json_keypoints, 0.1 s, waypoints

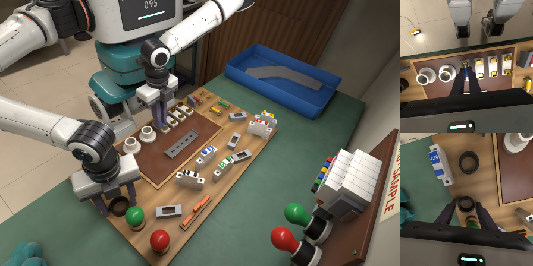R 464 -373 33, 0 0 -100, 29 96 0, 60. L 309 -111 50, 0 0 -100, -10 100 0, 12. Base. Camera 765 -440 613, -43 52 -74, 71 70 8
{"right": {"points": [464.1, -372.5, 152.9, 452.8, -411.2, 33.0, 476.0, -334.3, 32.8]}, "left": {"points": [308.7, -111.2, 169.6, 307.6, -95.0, 49.6, 310.7, -127.2, 49.6]}, "base": [0.0, 0.0, 0.000]}

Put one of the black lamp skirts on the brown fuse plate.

{"right": {"points": [464.4, -373.3, 152.8, 458.5, -392.1, 32.7, 470.1, -353.5, 32.9]}, "left": {"points": [309.1, -111.5, 169.6, 307.3, -90.4, 49.7, 311.0, -131.6, 49.5]}, "base": [-0.5, 0.0, 0.000]}
